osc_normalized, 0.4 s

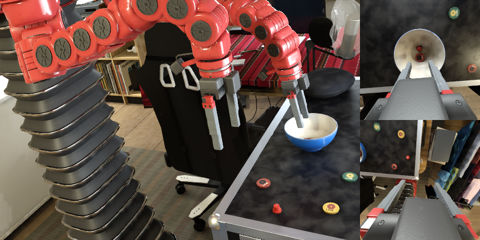R 665 -254 497, 0 0 -100, 0 -100 0, 80. L 709 130 312, 17 0 -98, 0 -100 0, 46. Camera 1027 -912 939, -52 72 -46, 85 48 -20

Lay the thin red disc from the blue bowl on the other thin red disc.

[0.003, 0.002, -0.002, 0.000, 0.000, 0.000, -1.00, 0.060, 0.005, -0.291, 0.000, 0.000, 0.000, -0.15]
